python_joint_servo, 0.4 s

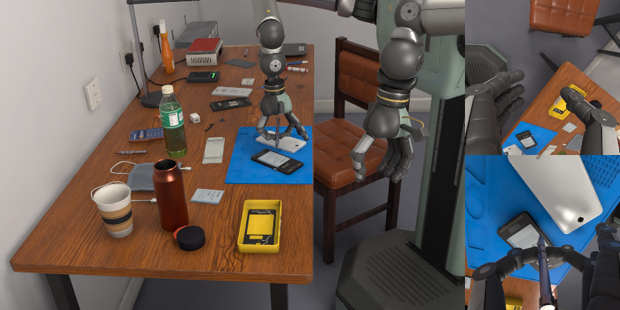R joints 106 49 -115 125 -68 1 -6, 427 -201 58, 2 8 -100, -99 16 0, 5, tips 0 -13 129, 23 81 144, 0 10 131, -23 81 144. L joints 139 55 -126 125 -76 15 -26, 472 291 216, 18 0 -98, 98 -2 18, 52, tips 0 36 145, 23 -34 146, 0 -34 146, -23 -34 146. Torso joints 629. Base. Camera 1056 971 770, -33 -80 -49, -90 42 -8
right.servo_j([1.847, 0.848, -2.013, 2.189, -1.191, 0.019, -0.105])
right.gripper.move(0.005)
right.move_thumb(0.000, -0.013, 0.129)
right.move_index(0.023, 0.081, 0.144)
right.move_middle(0.000, 0.010, 0.131)
right.move_ring(-0.023, 0.081, 0.144)
left.servo_j([2.428, 0.963, -2.202, 2.185, -1.318, 0.263, -0.450])
left.gripper.move(0.052)
left.move_thumb(0.000, 0.036, 0.145)
left.move_index(0.023, -0.034, 0.146)
left.move_middle(0.000, -0.034, 0.146)
left.move_ring(-0.023, -0.034, 0.146)
torso.move(0.629)
base.move(0.000, 0.000, 0.000)

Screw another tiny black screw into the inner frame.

right.servo_j([1.849, 0.844, -2.007, 2.186, -1.197, 0.029, -0.081])
right.gripper.move(0.000)
right.move_thumb(0.000, 0.009, 0.112)
right.move_index(0.023, 0.082, 0.144)
right.move_middle(0.000, -0.024, 0.098)
right.move_ring(-0.023, 0.082, 0.144)
left.move_middle(0.000, -0.034, 0.147)
left.move_ring(-0.023, -0.034, 0.147)
